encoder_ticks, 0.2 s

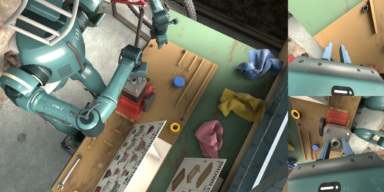R joints 99 2 -88 96 -81 91 -18, 352 82 228, 0 0 -100, -93 -38 0, 38. L joints 93 87 -116 122 77 -70 82, 318 381 59, 0 0 -100, 69 -72 0, 25. Torso joints 385. Base. Camera 750 -527 1696, -20 35 -91, 87 48 -1
3170,2066,1044,3142,1124,3085,1848,38,3103,3036,725,3442,2924,1248,2980,25,385,0,0,2048

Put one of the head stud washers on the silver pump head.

3190,2068,1065,3136,1145,3105,1844,38,3072,3015,710,3417,2905,1290,2985,25,385,0,0,2048
